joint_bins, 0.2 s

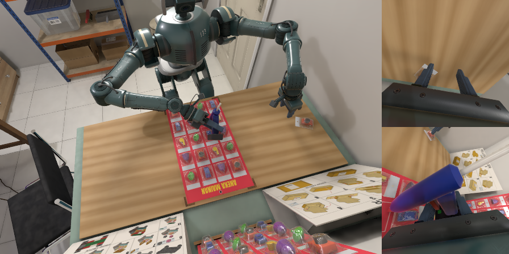R joints 95 50 -100 113 -138 24 -19, 557 -65 950, 67 64 -37, 47 2 88, 44. L joints 104 34 -103 70 -89 96 -65, 573 280 913, 2 23 -97, -99 15 2, 56. Torso joints 275. Base. Camera 904 -301 1661, -49 16 -86, 39 92 -5

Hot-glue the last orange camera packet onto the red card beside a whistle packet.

128 128 128 128 128 128 128 95 124 128 128 95 121 113 51 129 128 128 128 128
